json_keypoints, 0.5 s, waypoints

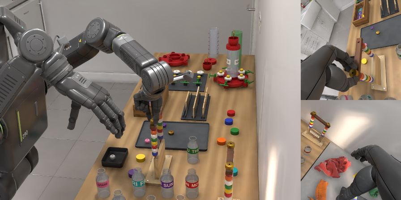R 437 -304 432, 0 0 -100, 100 0 0, 96, tips 15 -12 123, 21 106 124, 4 106 125, -13 107 122, -28 104 102. L 490 64 246, 0 0 -100, 49 -87 0, 14, tips 15 -31 124, 24 -60 125, 6 -61 125, -10 -40 63, -21 -40 57. Base. Camera 745 -1081 914, -20 87 -46, 98 20 -5
{"right": {"points": [436.8, -303.5, 551.6, 378.7, -303.6, 431.7, 494.7, -303.5, 431.5], "thumb": [15.0, -12.0, 123.1], "index": [21.1, 105.6, 124.2], "middle": [4.0, 106.3, 125.3], "ring": [-12.5, 106.7, 121.6], "little": [-28.1, 104.4, 102.2]}, "left": {"points": [490.1, 63.5, 366.1, 498.2, 49.0, 246.1, 481.4, 78.6, 246.2], "thumb": [15.3, -31.5, 124.3], "index": [23.9, -59.7, 125.4], "middle": [6.3, -61.3, 125.1], "ring": [-10.3, -40.4, 63.5], "little": [-21.1, -39.6, 57.1]}, "base": [0.0, 0.0, 0.000]}

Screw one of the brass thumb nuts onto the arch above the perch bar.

{"right": {"points": [436.3, -303.2, 551.9, 378.2, -303.4, 432.0, 494.2, -303.4, 431.8]}, "left": {"points": [488.6, 64.0, 366.8, 485.5, 54.1, 246.8, 491.6, 73.4, 246.7], "thumb": [16.3, -48.5, 119.3], "index": [21.8, -50.4, 121.7], "middle": [5.3, -52.3, 122.1], "ring": [-10.2, -40.2, 59.0], "little": [-21.0, -39.6, 54.5]}}
